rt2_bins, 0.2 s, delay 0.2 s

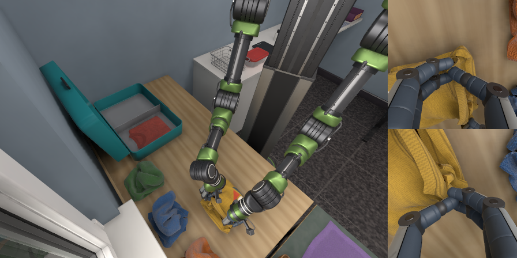R 560 -112 62, 13 -6 -99, 63 -76 13, 0, tips 0 0 139, 12 2 143, -12 7 145. L 617 16 61, 8 -4 -100, 71 -70 9, 0, tips 0 3 139, 12 -7 144, -12 -5 144. Base. Camera 909 -42 942, -58 -27 -77, -46 89 3

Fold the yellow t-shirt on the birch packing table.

0 133 126 123 132 134 124 255 128 128 128 128 128 128 128 128 128 134 127 122 131 135 137 255 128 128 128 128 128 128 128 128 128 128 128 128
